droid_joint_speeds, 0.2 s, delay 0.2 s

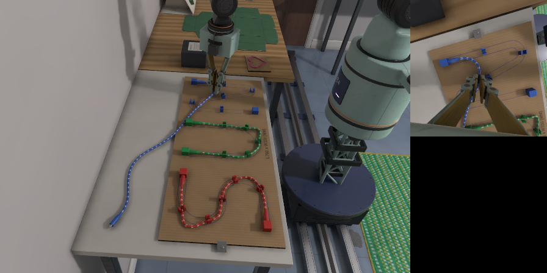R joints -8 43 124 0 13 121, 651 82 42, 1 0 -100, -92 40 -1, 6. Torso joints 162. Camera 677 1101 757, 0 -72 -70, -100 -4 4

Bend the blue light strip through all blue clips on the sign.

[0.05, -0.02, 0.12, -0.01, -0.08, -1.36, 1.00, 0.000]
